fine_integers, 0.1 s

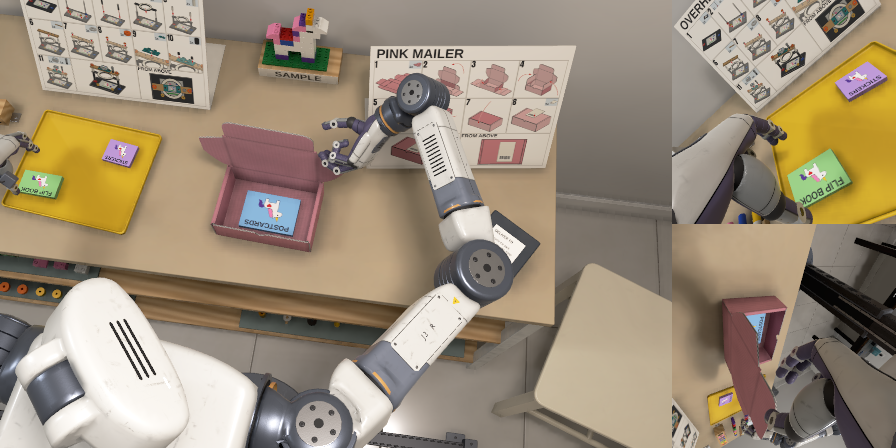R 604 -111 261, 15 92 -37, -76 -14 -64, 40, tips 15 19 124, 23 74 125, 6 74 125, -10 40 66, -22 39 59. L 477 551 85, 2 1 -100, -100 -4 -2, 88, tips 15 5 125, 24 -98 126, 7 -99 125, -10 -40 66, -22 -39 60. Base. Camera 48 -254 1330, 34 8 -94, 23 -97 0
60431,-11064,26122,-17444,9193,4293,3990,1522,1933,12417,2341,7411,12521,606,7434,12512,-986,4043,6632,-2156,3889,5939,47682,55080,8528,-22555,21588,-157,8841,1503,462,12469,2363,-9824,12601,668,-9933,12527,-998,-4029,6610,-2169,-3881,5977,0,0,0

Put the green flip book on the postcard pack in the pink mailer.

60461,-11096,26126,-17438,9190,4295,4031,1546,1876,12421,2370,7365,12507,601,7420,12502,-988,4047,6648,-2105,3882,5901,47751,54288,5933,-22562,21587,-155,7295,1503,-205,12461,2365,-9361,12592,668,-9211,12528,-1000,-4035,6588,-2147,-3875,5977,0,-6,0
